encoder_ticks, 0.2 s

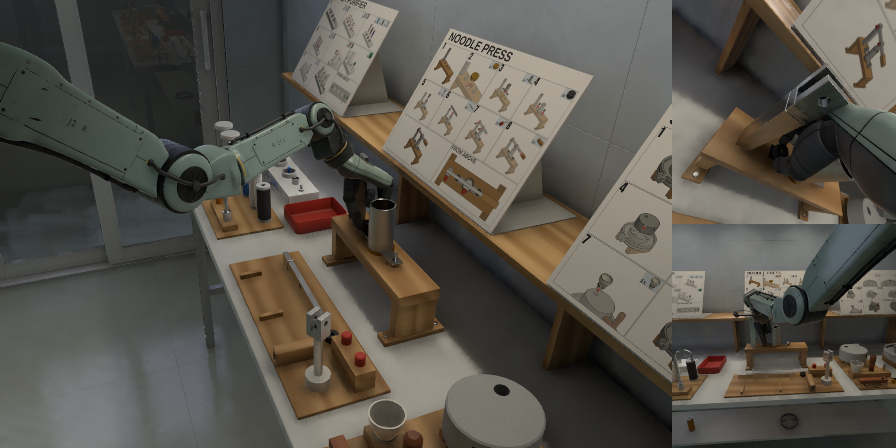R joints -32 41 55 -29 -70 37, 748 312 142, -1 -14 -99, 100 -8 0, 11, tips 15 34 149, 21 75 150, 8 54 75, -14 52 68. Torso joints 745. Camera 280 -692 746, 32 81 -49, 94 -35 2
1689,2520,2671,1723,1246,2468,11,15,34,149,21,75,150,8,54,75,-14,52,68,745

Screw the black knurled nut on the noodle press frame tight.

1688,2519,2670,1719,1243,2473,12,16,33,149,21,75,150,8,54,75,-14,52,68,745
